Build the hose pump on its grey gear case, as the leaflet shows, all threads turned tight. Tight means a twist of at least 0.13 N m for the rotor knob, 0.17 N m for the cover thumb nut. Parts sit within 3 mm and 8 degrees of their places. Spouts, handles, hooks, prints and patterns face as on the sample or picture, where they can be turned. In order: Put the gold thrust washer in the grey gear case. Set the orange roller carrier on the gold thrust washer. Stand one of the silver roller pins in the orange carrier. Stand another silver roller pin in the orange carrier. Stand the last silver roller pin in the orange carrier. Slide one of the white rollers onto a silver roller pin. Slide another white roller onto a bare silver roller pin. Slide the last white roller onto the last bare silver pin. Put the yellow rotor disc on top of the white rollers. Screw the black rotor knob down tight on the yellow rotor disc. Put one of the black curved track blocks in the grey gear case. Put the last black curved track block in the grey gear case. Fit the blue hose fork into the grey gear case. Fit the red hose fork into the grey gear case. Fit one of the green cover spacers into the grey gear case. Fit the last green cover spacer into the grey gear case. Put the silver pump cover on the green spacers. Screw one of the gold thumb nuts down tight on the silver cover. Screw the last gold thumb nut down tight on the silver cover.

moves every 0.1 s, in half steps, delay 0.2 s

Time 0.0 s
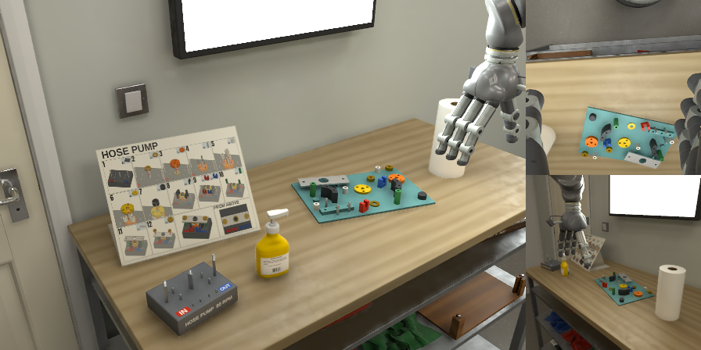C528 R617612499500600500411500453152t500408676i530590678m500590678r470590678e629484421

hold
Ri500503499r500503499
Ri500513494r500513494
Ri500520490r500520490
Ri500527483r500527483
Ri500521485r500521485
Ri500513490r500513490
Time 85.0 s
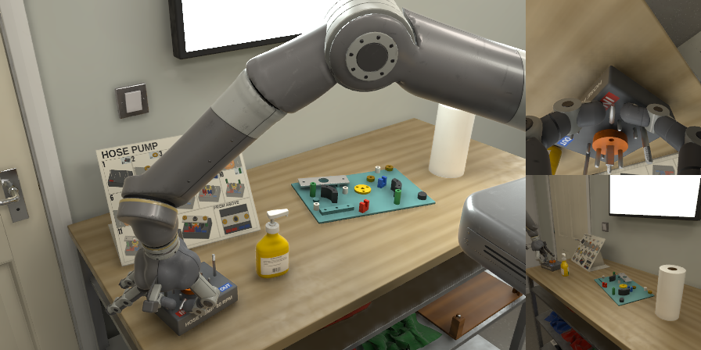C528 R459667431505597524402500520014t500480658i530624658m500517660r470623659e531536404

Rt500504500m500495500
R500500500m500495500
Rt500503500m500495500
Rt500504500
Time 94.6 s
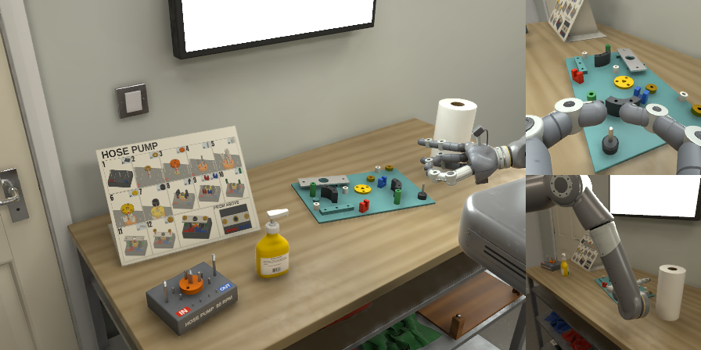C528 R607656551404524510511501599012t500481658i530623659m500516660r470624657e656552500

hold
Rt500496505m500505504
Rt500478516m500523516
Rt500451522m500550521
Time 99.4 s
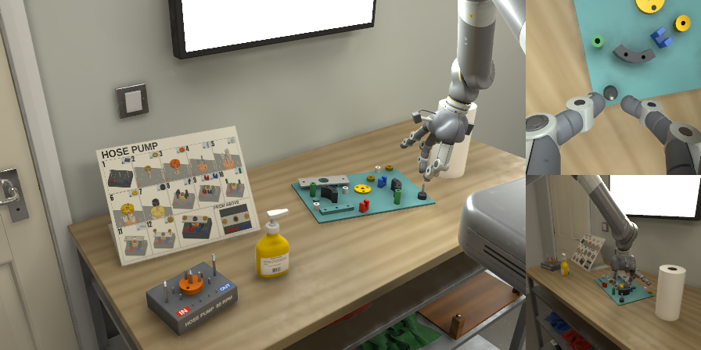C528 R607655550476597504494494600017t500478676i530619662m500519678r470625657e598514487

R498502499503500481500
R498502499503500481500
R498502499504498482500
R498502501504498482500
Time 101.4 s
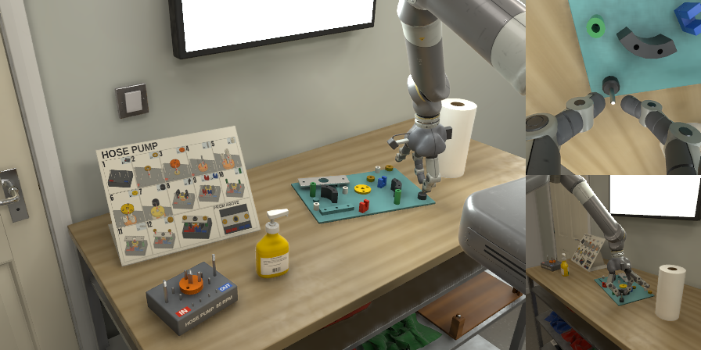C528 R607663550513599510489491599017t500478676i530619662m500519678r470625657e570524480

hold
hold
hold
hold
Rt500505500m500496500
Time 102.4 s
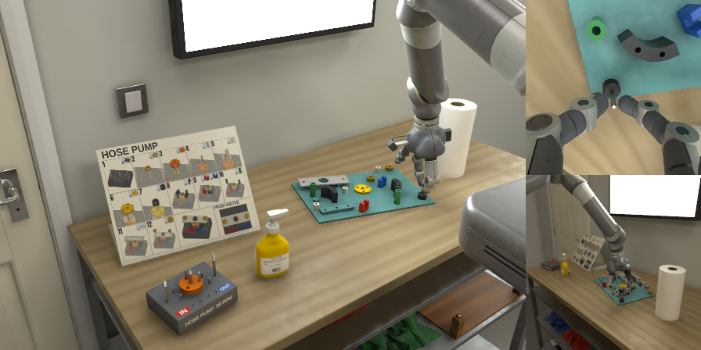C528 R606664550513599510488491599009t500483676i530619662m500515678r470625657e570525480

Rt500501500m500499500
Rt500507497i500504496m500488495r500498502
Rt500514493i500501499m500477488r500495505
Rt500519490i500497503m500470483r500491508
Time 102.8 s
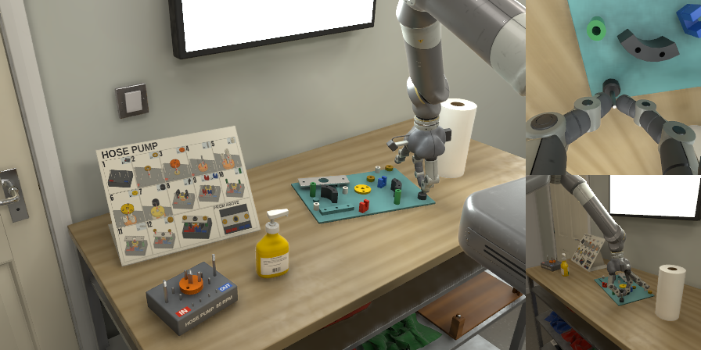C528 R606664550513599510488491599004t500486676i530619662m500513678r470625657e570525480

R500488500i500495504m500471484r500492507
R500468500t500519491i500495504r500492506
R500444500500498500500i500495504r500492506
R502424499499494498500i500495503
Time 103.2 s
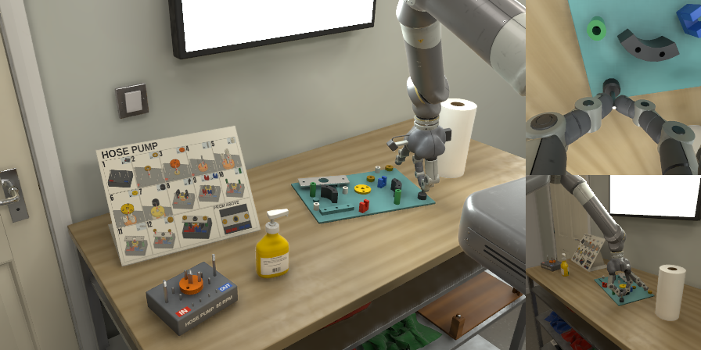C528 R606664550513599510488491599000t500488675i530615665m500511677r470617664e570524480

R497410497499490498500
R489400491500490500500i500498501r500499500
R479396483500488500500i500495503e502440437
R467400472499486498500i500494503r500499500
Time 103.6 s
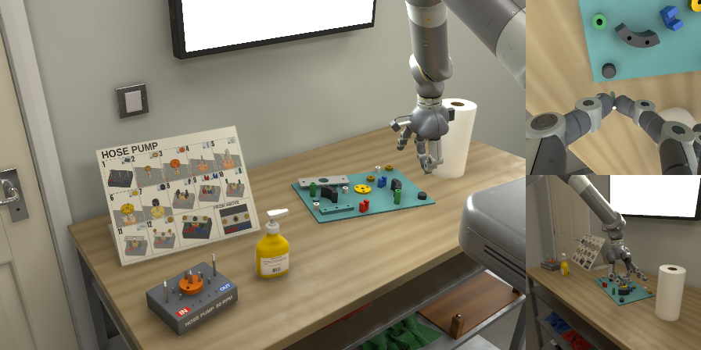C528 R606648550513599511484491598000t500488675i530608670m500511677r470609670e571514473

R450416460498486499500i500495503r500495503
R434434449498486499500i500496502r500493504
R424454442499486498500i500496502
R416472434499484498500
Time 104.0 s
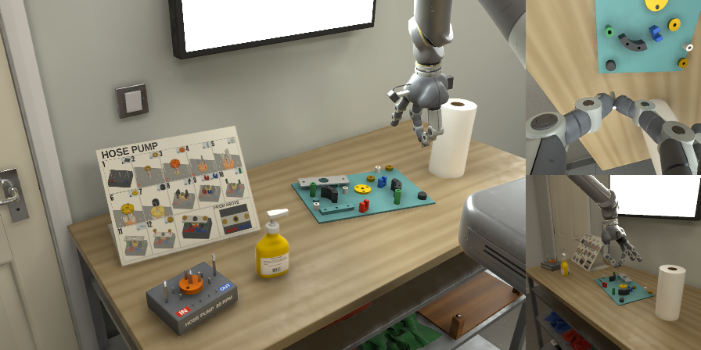C528 R599627544511599513474490596000t500488675i530603673m500511677r470606671e572501457

R413486430499484498500i500497501r500497501e483482428
R413496432499484498500
R413500432499482498500i500497501r500497501
R413500432499482498500i500497501r500496502
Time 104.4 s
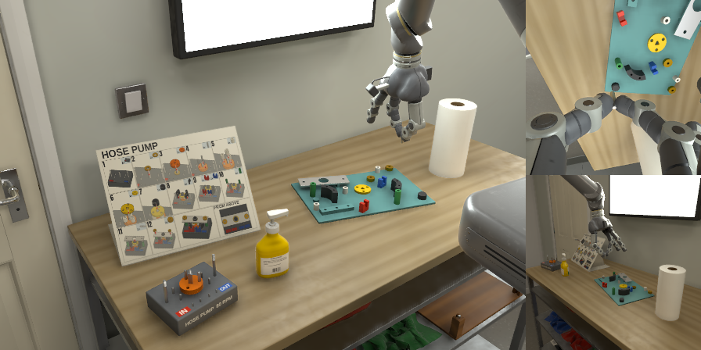C528 R581619530510598515463490592000t500488675i530598675m500511677r470600674e569494440

R413500432499484498500
R411500433500482500500e490498447
R413500432500482500500e490500447
R415500432500482500500e491502451
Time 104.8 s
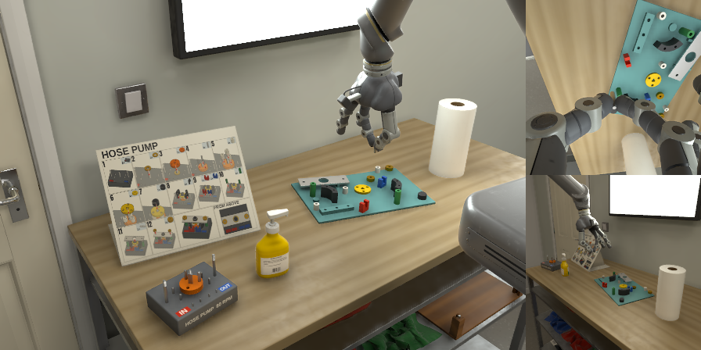C528 R561619516510598517451490587000t500488675i530595676m500511677r470596676e567492427

R413500432500482500500
R413500432500482500500
R413500432499482498500
R413500432499482498500
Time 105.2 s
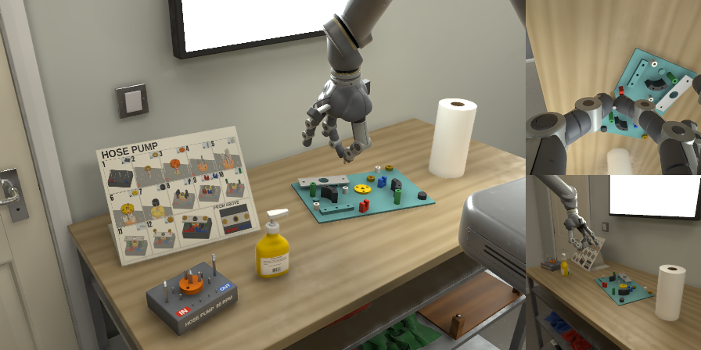C528 R541619501508598519439490579000t500488675i530595676m500511677r470595677e564492415

R413500432500482500500
R415500432500482500500e488514462
R413500432500482500500e484518463
R413500430501482502500e482518465
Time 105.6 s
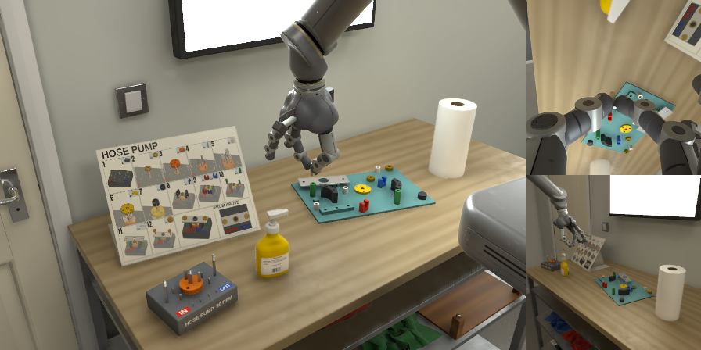C528 R522619487507598520429491570000t500488675i530595676m500511677r470595677e562494406

R413502432501482502500e483518467
R415500432500482500500e480522472
R414500434500482500500e481526474
R413502432500484500500e479528475
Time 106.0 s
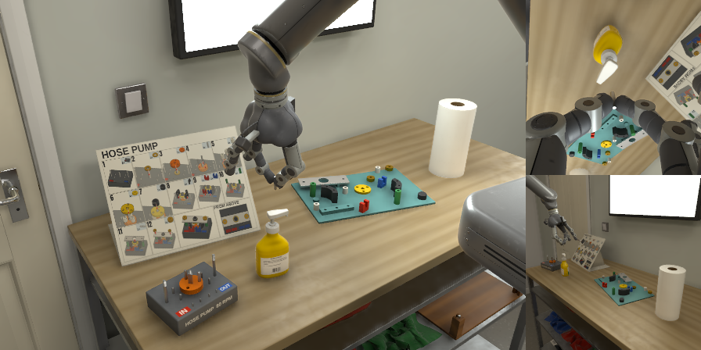C528 R502619472504598521420490559000t500488675i530595676m500511677r470595677e558498398

R416508434500484500500e475532476
R416516434501484502500
R421532437501484502500
R426552441501484502500
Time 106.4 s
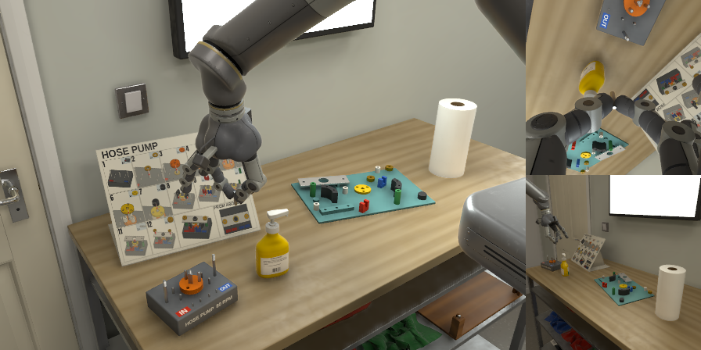C528 R482620457502598522413491548000t500488675i530595676m500511677r470595677e552505392

R438572455501486502500
R453586465501486502500
R471590477501488502500e465558493
R485586490501490502500e472550495
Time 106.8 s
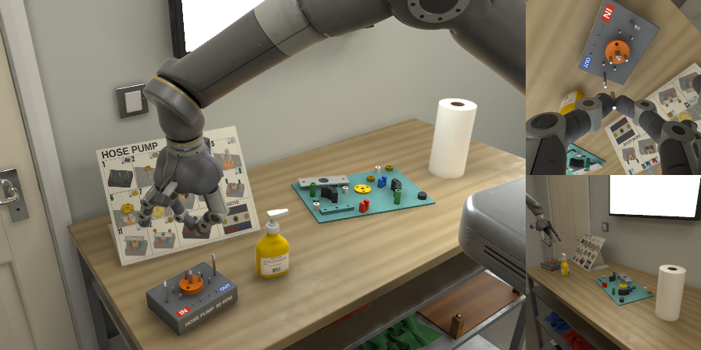C528 R466631445499597523408490538000t500488675i530595676m500511677r470595677e544516389

R493574498501490502500e478538502
R498558501e485526504
R502536501499496502500e491516505
R502514499e499504502
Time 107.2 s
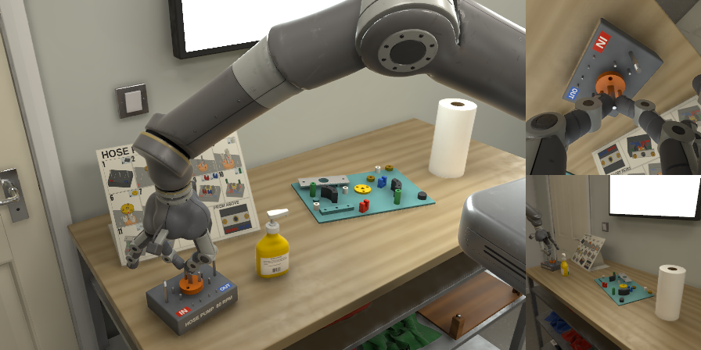C528 R461649441498597523405491530000t500488675i530595676m500511677r470595677e537528389

R502502501
hold
hold
R501506502
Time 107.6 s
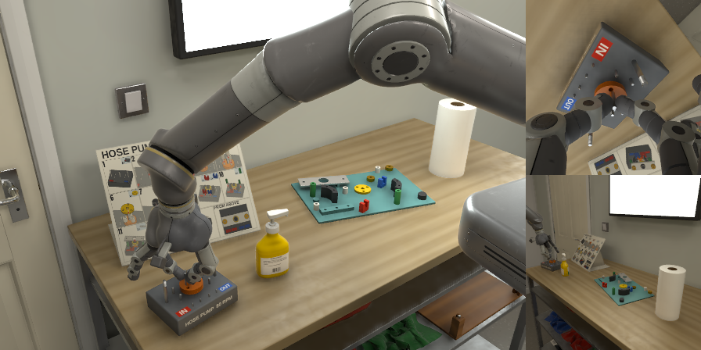C528 R461654441496597523405490528000t500488675i530595676m500511677r470595677e536530389

R502510501499500498500
R502508501
hold
hold
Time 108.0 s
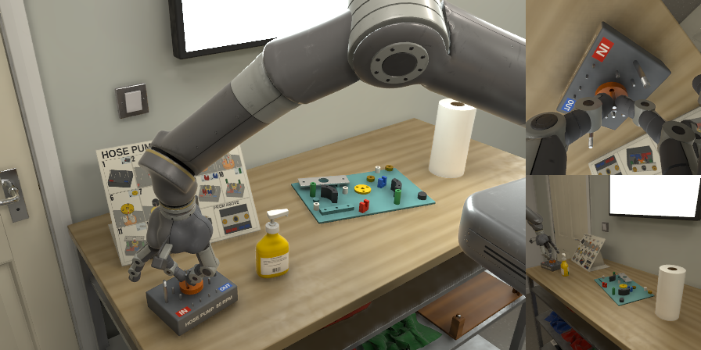C528 R461655441497597522405490528000t500488675i530595676m500511677r470595677e535531389

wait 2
R500500500
R500502500
R500508500
R500510500
R500510500
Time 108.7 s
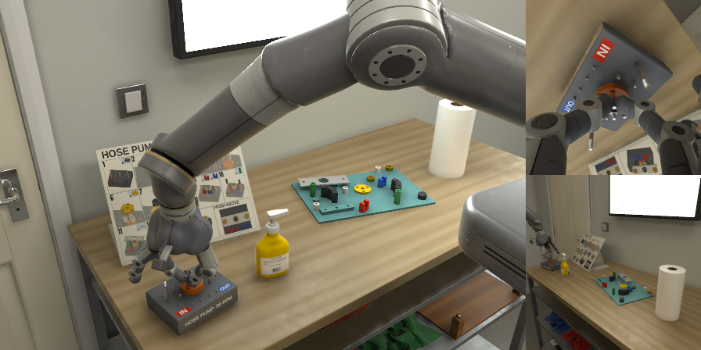C528 R461656441497597522405491528000t500488675i530595676m500511677r470595677e535531390

R500514500
R500516500
R500516500
R502514501
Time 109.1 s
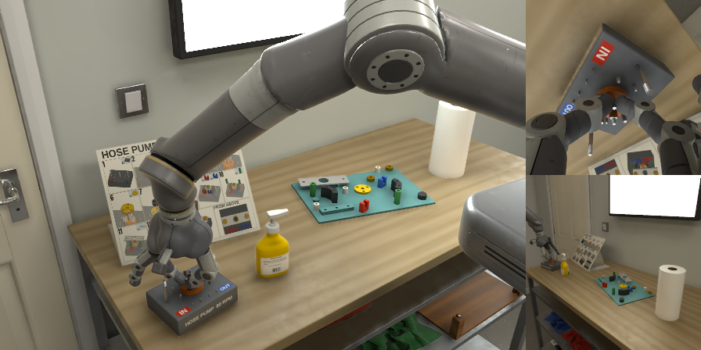C528 R461658441497597522405491528000t500488675i530595676m500511677r470595677e534532390

R500500500
hold
hold
hold
